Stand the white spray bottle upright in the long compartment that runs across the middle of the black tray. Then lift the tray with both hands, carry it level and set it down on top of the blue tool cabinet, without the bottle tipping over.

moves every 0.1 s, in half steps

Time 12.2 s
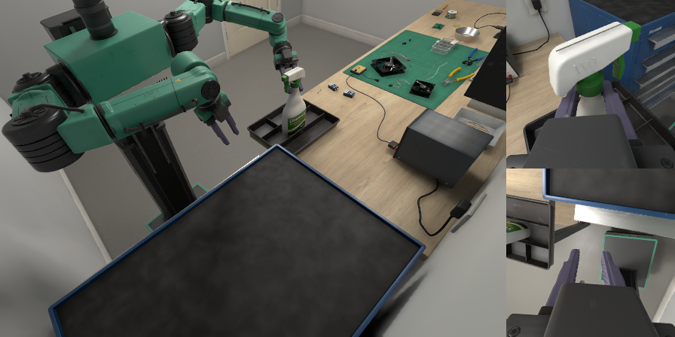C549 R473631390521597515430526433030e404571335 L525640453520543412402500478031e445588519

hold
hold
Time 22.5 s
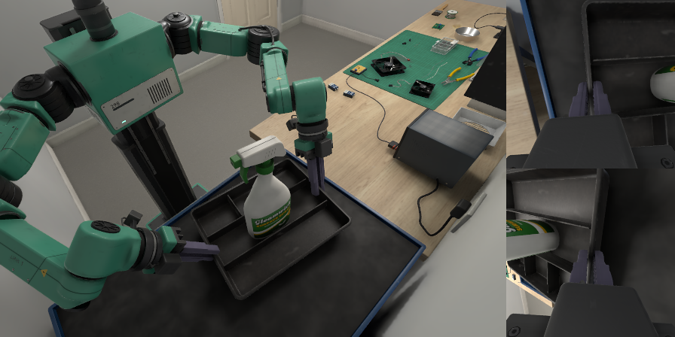C549 R466638309556579526433561458008e365590323 L527641346510590458416485448007e498590443

R498518504 L496518505e500506493
R499512506 L496512505e499504496
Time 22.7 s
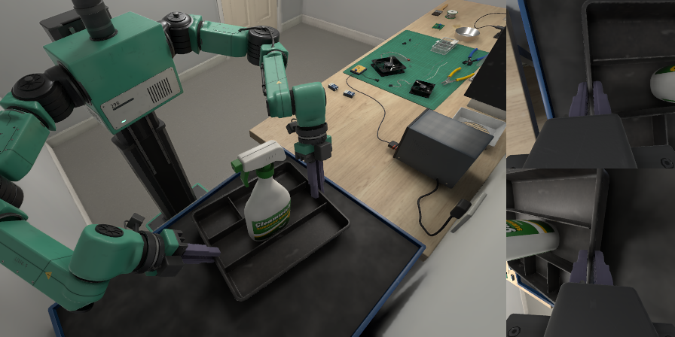C549 R466641309556579526433561458008e365591323 L527643346510590458416485448007e498591443

R499508506 L496508505
R499502506 L498504504
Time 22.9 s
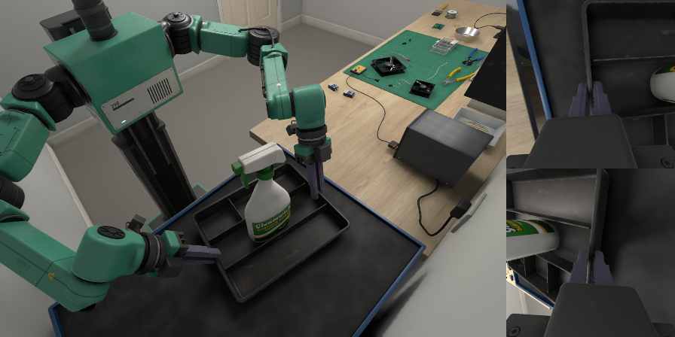C549 R466642309556579526433561458008e365592323 L527644346510590458416485448007e498591443

R499504506502502499510 L498504504500500500511
R501502504
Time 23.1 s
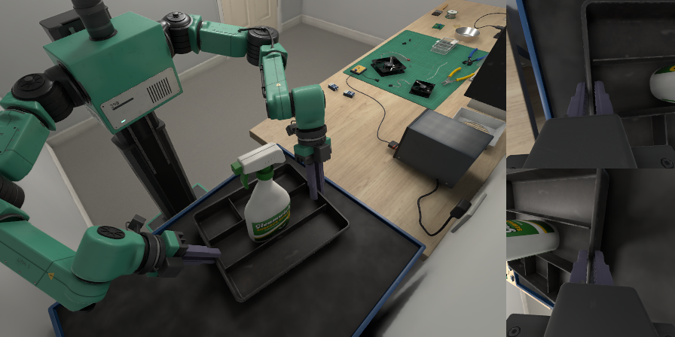C549 R466642309556579526433562458012e365592323 L527644346510590458416485448018e498591443

R501502504500500500500 L498504504
hold
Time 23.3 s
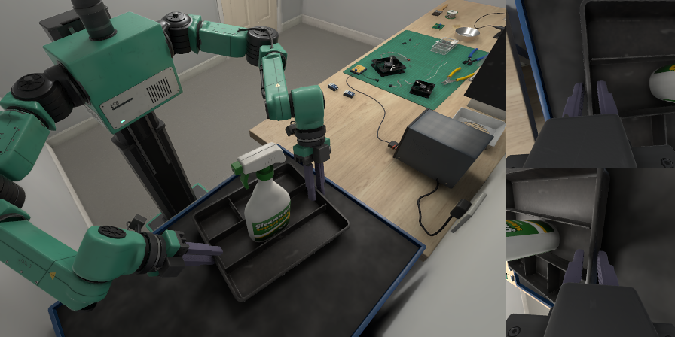C549 R466642310556579526433561458018e366592323 L527645346510590458416485448018e498592443

hold
hold
hold
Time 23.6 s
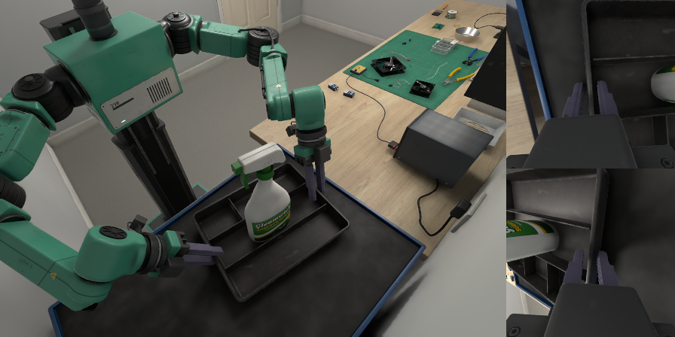C549 R466643309556579526433561458018e366592323 L527645346510590458416485448018e498592443

hold
hold
L501500504
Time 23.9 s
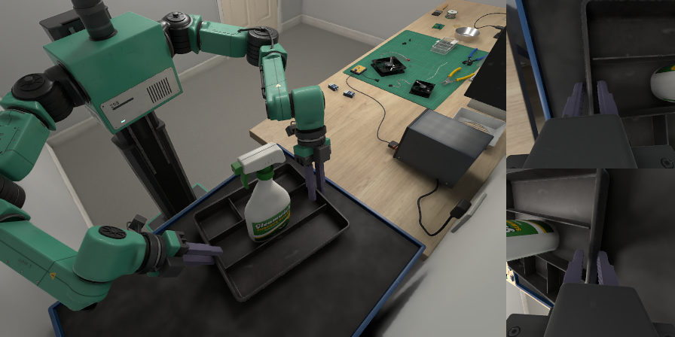C549 R466643309556579526433561458018e366592323 L527645346510590458416485448018e498592443

R500498503
L501498504
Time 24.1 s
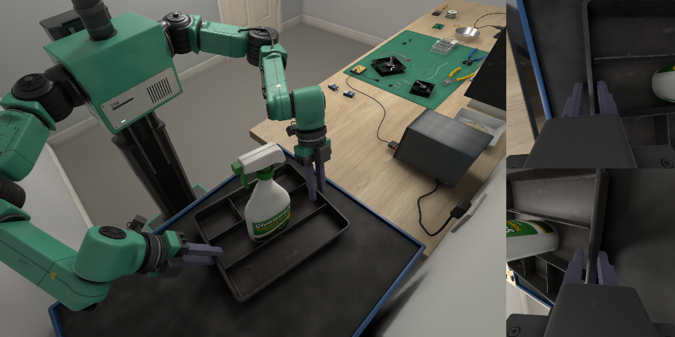C549 R466643309556579526433561458018e366592323 L527645346510590458416485448018e498592443

hold
hold
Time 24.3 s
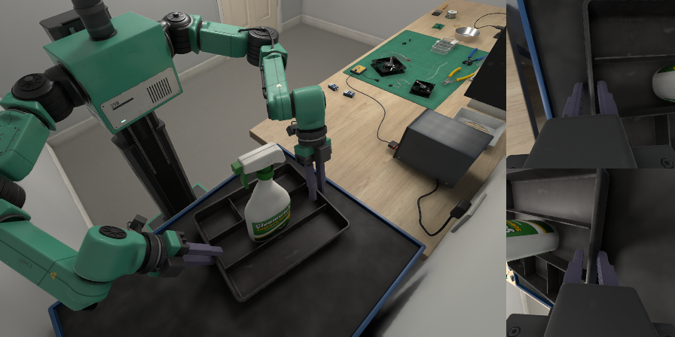C549 R466643310556579526433561458018e366592323 L527645346510590458416485448018e498592443

hold
R496490501 L498490504
R492478499 L498480507
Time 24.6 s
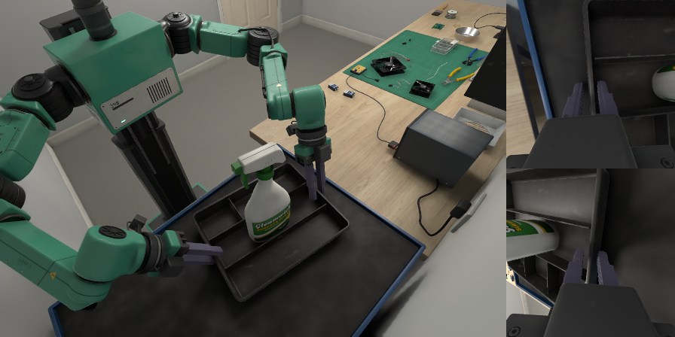C549 R466642309556579526433561458018e365592323 L527645346510590458416485448018e498592443

R485462496 L496462511
R475446494 L496444515
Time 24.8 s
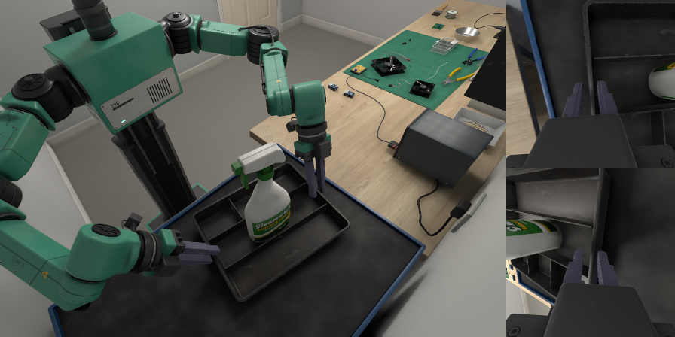C549 R464639309556579526433561458018e364591323 L527641347510590458416485448018e498590444

R461436484 L508432527
R446434475500500500540 L519428536498500501540
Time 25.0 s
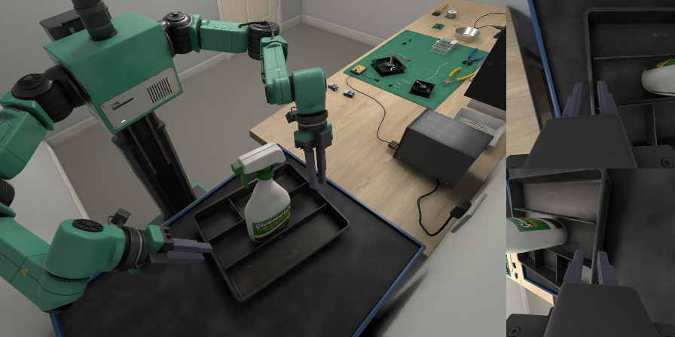C549 R461632307556579526433561458018e361588323 L527634349510590458416485448018e499588446

R435434466500500500540 L534428545500500500540
R431438464500500500540 L543432550500502500540
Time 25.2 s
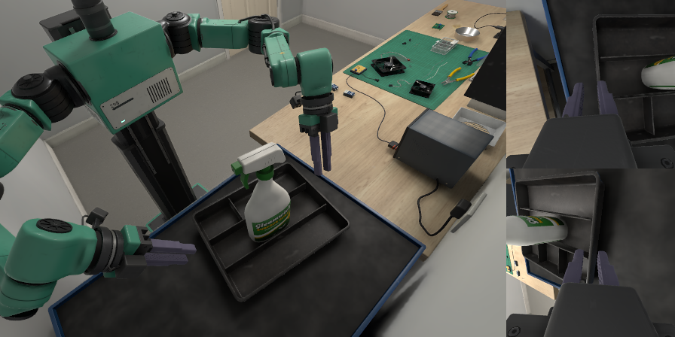C549 R454625303556579525433562458032e357586323 L531626354510590457416485447022e499585449

R439450468500498500540 L539444546501500502540
R451460474500498500522 L533454538501500502527
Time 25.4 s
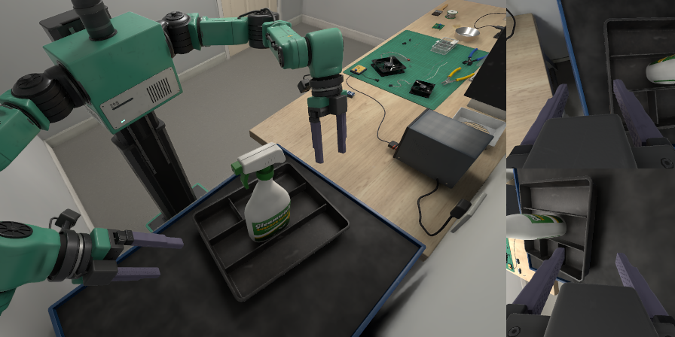C549 R447619299557578526433562458072e354585324 L535620359510590457416484448062e499583451

R467472482 L524468525
R478482491 L513482518
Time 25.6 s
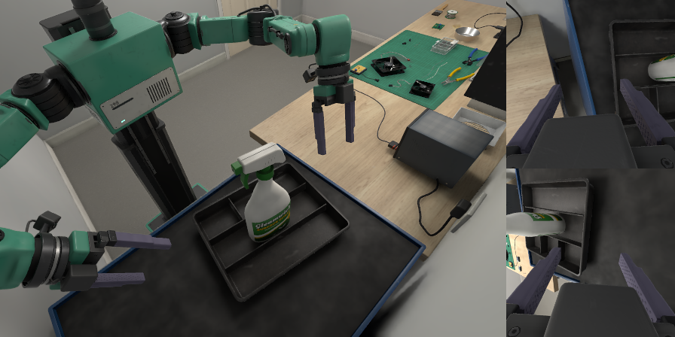C549 R443616297556578526434562458080e353584324 L538617361509590457416484448080e500582452

R490490497 L506490511
hold
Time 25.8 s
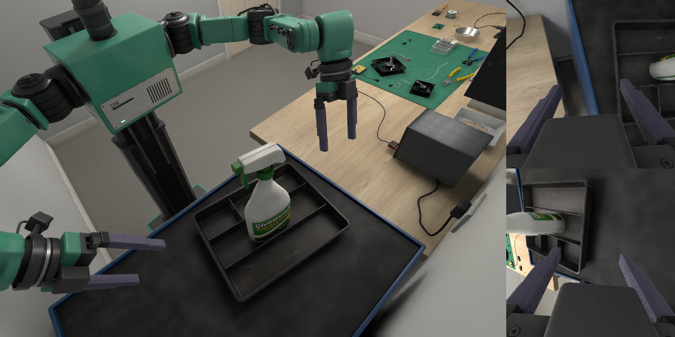C549 R442615296556578526433562458080e352584324 L539616362509590458416484448080e500582452

R500498503 L498498501
hold
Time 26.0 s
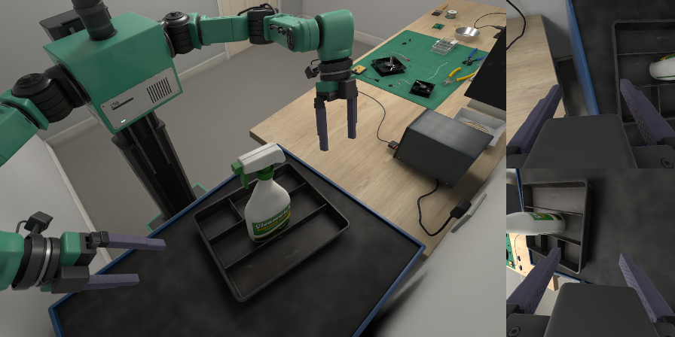C549 R442615296556578526433562458080e352584324 L539615363509590458416484448080e500581452

hold
hold
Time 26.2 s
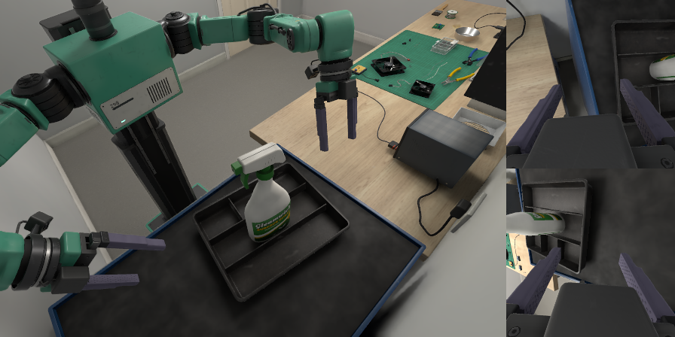C549 R442615296556579526433562458080e352584324 L539615362509590458416484448080e500581452

hold
hold
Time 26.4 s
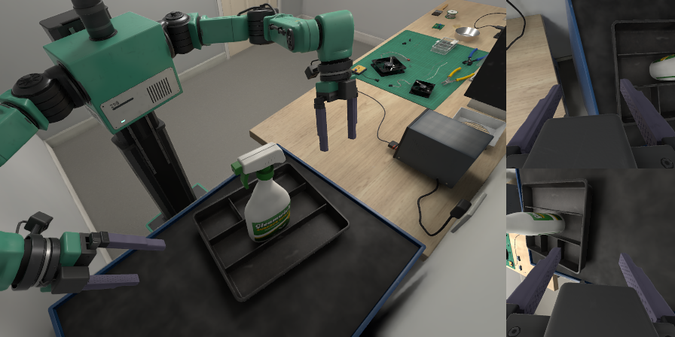C549 R442615296556579526433562458080e352584324 L539615362509590458416484448080e500581452

hold
hold
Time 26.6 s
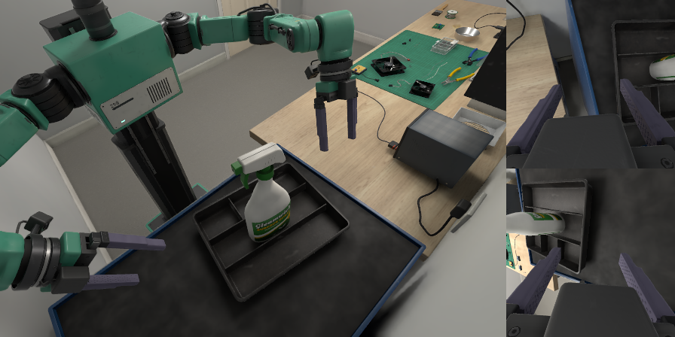C549 R442615296556579526433562458080e352584324 L539615362509590458416484448080e500581452

done
